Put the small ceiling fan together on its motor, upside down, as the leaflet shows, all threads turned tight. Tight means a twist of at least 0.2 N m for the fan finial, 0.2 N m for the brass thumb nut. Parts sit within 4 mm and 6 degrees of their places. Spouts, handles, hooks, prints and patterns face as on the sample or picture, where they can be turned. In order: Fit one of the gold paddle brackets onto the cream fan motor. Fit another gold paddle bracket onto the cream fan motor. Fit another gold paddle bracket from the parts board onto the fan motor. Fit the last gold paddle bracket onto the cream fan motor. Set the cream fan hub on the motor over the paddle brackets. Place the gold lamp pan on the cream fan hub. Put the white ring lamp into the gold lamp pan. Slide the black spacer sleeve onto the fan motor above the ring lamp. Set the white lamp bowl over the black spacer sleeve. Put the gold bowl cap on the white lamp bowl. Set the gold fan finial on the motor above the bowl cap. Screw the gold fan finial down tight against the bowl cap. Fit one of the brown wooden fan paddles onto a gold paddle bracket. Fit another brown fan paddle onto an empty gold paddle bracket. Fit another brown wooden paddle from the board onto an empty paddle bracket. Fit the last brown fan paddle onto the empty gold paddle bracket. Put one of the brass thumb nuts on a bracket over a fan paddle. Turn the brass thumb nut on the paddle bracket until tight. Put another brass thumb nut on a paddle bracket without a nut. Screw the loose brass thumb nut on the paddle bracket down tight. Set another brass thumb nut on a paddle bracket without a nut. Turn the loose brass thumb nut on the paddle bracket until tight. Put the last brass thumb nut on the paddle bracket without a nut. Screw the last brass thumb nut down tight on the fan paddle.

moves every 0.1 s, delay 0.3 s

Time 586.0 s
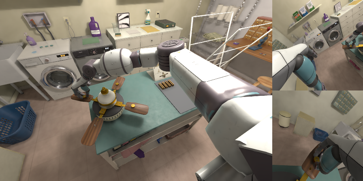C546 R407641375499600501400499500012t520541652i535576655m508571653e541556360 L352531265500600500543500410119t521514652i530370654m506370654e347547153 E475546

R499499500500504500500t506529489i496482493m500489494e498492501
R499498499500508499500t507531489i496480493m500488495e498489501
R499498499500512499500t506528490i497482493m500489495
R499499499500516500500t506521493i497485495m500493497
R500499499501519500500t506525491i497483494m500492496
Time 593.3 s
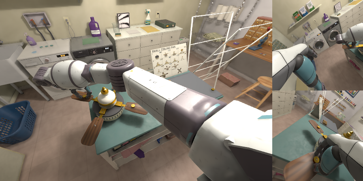C546 R407641374501600501596499529030t521532653i533584654m508581654e487567338 L352531265500600500543500410119t521514652i530370654m506370654e347547153 E475546

R499500501t500502500
R498499502499500501500
R499499502499499501500
R500499501499498501500
R500500500500494500500
R500499500500490500500
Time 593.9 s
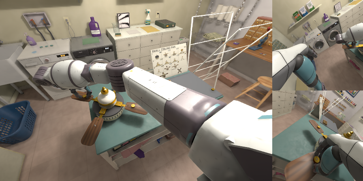C546 R407640374501600500596499529030t521532653i533583654m509583654e486566338 L352531265500600500543500410119t521514652i530370654m506370654e347547153 E475546

R500500500500481500500
R501500500500473500500
R501500500500462500500e529484521
R501499500500454500500
R501499500500449500500e543477526
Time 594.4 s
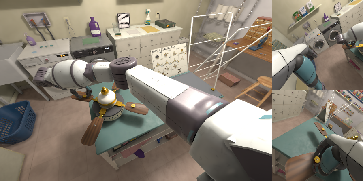C546 R407640374501600500588500548030t521533653i533583654m509583655e490565341 L352531265500600500543500410119t521514652i530370654m506370654e347547153 E475546

R502501499499448501500
R501500500499448501500e549480523
R501499500499449501500
R501499500499455501500e543485515
R501500500499463501500
